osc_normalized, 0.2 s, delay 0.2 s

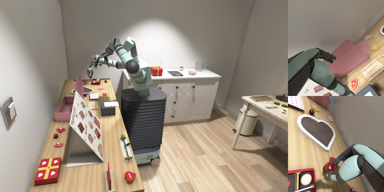R 488 -391 901, 0 1 -100, 82 57 1, 11, tips 13 24 105, 13 57 106, 5 36 56. L 399 202 1173, 0 0 -100, -100 0 0, 81, tips 13 10 103, 18 -89 104, 3 -90 105. Base. Camera 504 1611 1565, -28 -87 -41, -96 28 7

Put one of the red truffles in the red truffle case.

[-0.110, -0.175, -0.085, -0.001, -0.002, 0.019, 1.00, 0.000, 0.000, 0.000, 0.000, 0.000, 0.000, 0.000, 0.000, 0.000, 0.000, -0.002, 0.001, 0.000, 0.000, 0.000, -1.00, 0.000, 0.000, 0.000, 0.000, 0.000, 0.000, 0.000, 0.000, 0.000, 0.000, 0.000, 0.000]
